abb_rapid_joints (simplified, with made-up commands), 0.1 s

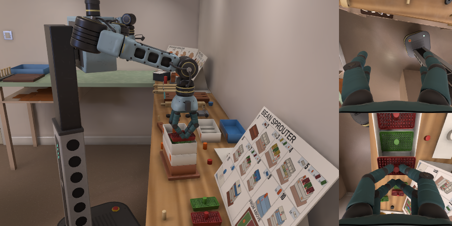R joints 80 132 -100 113 89 -72 -1, 173 -582 172, -1 0 -100, 95 -32 -1, 7, tips 19 -10 131, 19 14 131, -19 6 130, -19 -6 130. L joints 34 80 -19 133 94 -107 118, 342 309 302, 0 0 -100, -34 -94 0, 112, tips 19 66 131, 19 -66 131, -19 -66 131, -19 66 131. Torso joints 827. Base. Camera -303 -1323 543, 47 82 -32, 87 -49 1
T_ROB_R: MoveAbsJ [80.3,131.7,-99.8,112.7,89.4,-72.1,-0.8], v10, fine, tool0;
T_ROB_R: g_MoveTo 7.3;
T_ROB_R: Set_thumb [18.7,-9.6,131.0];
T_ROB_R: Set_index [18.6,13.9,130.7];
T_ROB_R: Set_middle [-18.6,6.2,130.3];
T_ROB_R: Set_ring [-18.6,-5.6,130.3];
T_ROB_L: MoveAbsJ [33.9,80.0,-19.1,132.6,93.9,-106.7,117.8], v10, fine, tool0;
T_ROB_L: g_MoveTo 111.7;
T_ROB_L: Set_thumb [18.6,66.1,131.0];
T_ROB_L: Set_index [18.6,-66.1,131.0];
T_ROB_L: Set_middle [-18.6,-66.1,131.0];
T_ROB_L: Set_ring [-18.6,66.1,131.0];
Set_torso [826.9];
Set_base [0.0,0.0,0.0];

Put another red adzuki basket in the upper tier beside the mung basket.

T_ROB_R: MoveAbsJ [80.9,130.2,-104.1,111.5,87.7,-68.4,-0.3], v200, fine, tool0;
T_ROB_R: g_MoveTo 0.0;
T_ROB_R: Set_thumb [18.7,-4.2,128.6];
T_ROB_R: Set_index [18.6,3.1,126.8];
T_ROB_R: Set_middle [-18.6,-2.7,126.4];
T_ROB_R: Set_ring [-18.6,3.4,126.3];
T_ROB_L: MoveAbsJ [34.2,79.8,-19.1,132.6,94.0,-107.0,117.8], v20, fine, tool0;
T_ROB_L: Set_index [18.6,-66.2,131.0];
T_ROB_L: Set_middle [-18.6,-66.2,131.0];
Set_torso [825.7];
Set_base [0.0,0.1,0.0];
